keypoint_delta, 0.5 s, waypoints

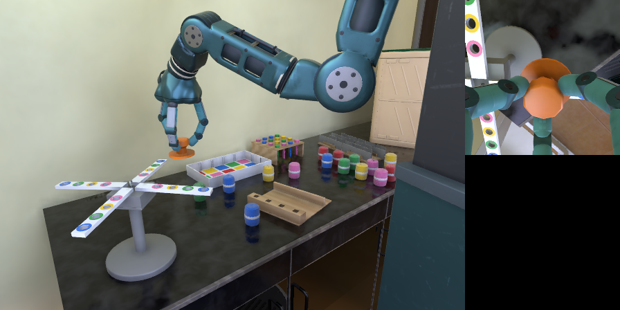R -126 182 653, -8 99 8, 77 12 -62, 32, tips 0 -23 152, 22 13 152, -21 12 152. Base. Camera 475, -1 32 95, 100 4 0

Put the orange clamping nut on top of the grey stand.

R474514475505501485486498508t500511495i486491493m514494494 B500500500
